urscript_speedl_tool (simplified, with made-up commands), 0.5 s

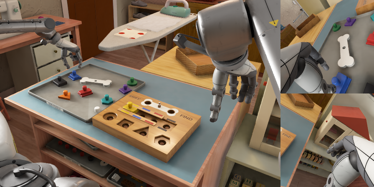R 202 319 502, 0 100 0, 71 0 70, 104, tips 9 -10 133, 25 112 135, 7 113 135, -11 113 131. L -339 536 1205, 5 100 1, -98 5 -18, 24, tips 14 -23 134, 16 -78 135, 7 -47 80, -11 -44 71. Camera 611, 0 50 87, 100 -1 0

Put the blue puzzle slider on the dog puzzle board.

right: speedl(in_tool([-0.001, 0.000, 0.000, 0.00, 0.00, 0.00]), a=5)
right: rq_move(0)
right: set_thumb([0.000, 0.000, 0.000])
right: set_index([0.000, 0.000, 0.000])
right: set_middle([0.000, 0.000, 0.000])
right: set_ring([0.000, 0.000, 0.000])
left: speedl(in_tool([0.001, 0.003, 0.042, 0.00, 0.00, 0.00]), a=5)
left: rq_move(217)
left: set_thumb([0.001, -0.012, 0.000])
left: set_index([-0.001, 0.010, 0.000])
left: set_middle([0.000, 0.000, 0.000])
left: set_ring([0.000, 0.000, 0.000])
